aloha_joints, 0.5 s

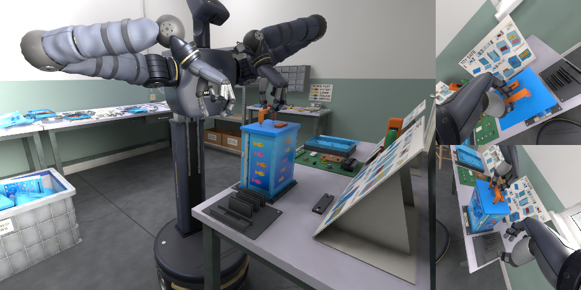R joints 111 71 -96 128 104 -60 -1, 415 -185 287, 1 0 -100, 52 85 0, 30, tips 15 24 124, 24 69 126, 6 69 125, -10 40 66, -21 39 60. L joints 121 22 -102 124 87 -86 114, 410 32 279, -13 -4 -99, -96 -24 14, 9, tips 14 -35 124, 23 -59 126, 6 -59 125, -10 -43 56, -21 -39 53. Torso joints 648. Base. Camera 914 -519 381, -79 54 -30, 57 82 -1
[2.114, 0.389, -1.778, 2.158, 1.524, -1.500, 1.982, 0.09, 0.014, -0.035, 0.124, 0.023, -0.059, 0.126, 0.006, -0.059, 0.125, -0.010, -0.043, 0.056, -0.021, -0.039, 0.053, 1.933, 1.234, -1.673, 2.232, 1.815, -1.039, -0.015, 0.31, 0.015, 0.024, 0.124, 0.024, 0.069, 0.126, 0.006, 0.069, 0.125, -0.010, 0.040, 0.066, -0.021, 0.039, 0.060, 0.648, 0.000, 0.000, 0.000]

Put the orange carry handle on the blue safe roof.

[2.107, 0.392, -1.789, 2.178, 1.488, -1.491, 2.016, 0.00, 0.017, -0.056, 0.116, 0.021, -0.046, 0.121, 0.005, -0.049, 0.120, -0.011, -0.043, 0.055, -0.021, -0.038, 0.053, 1.932, 1.235, -1.673, 2.232, 1.816, -1.039, -0.016, 0.31, 0.015, 0.024, 0.124, 0.024, 0.069, 0.125, 0.006, 0.069, 0.125, -0.010, 0.040, 0.065, -0.021, 0.039, 0.060, 0.648, 0.000, 0.000, 0.000]
